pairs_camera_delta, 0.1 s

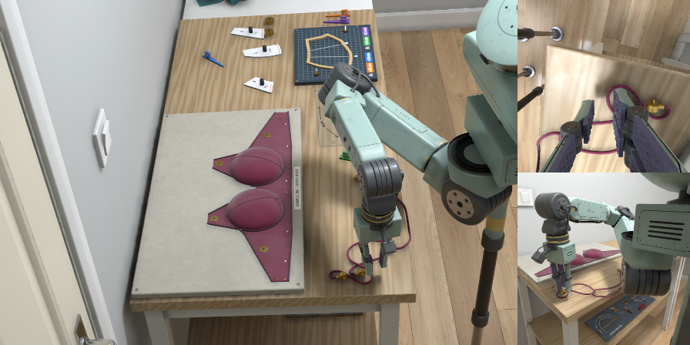R 241 182 1781, 7 70 71, -98 18 -9, 21. Base. Camera 1366, -8 -76 -65

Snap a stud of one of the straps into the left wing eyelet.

position x=-19 y=-1 z=+12 rotation rx=-6.3 ry=+1.3 rz=-0.8 | base forward=+0 left=+0 turn_left=+0.0
